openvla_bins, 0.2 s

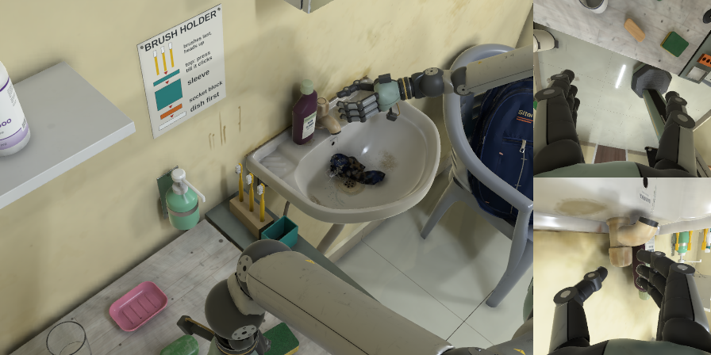R 205 -201 1615, -96 19 21, 0 75 -66, 42, tips 0 -31 145, 23 29 147, 0 29 147, -23 29 147. L -43 320 943, -1 66 75, 53 -63 57, 126, tips 0 76 145, 23 -74 147, 0 -74 147, -23 -74 147. Base. Camera 1259, 1 -66 -75

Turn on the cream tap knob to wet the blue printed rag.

111 128 129 129 131 129 86 128 128 128 128 128 128 128 128 128 128 128 128 128 128 128 128 128 128 255 128 128 128 128 128 128 128 128 128 128 128 128 128 128 128
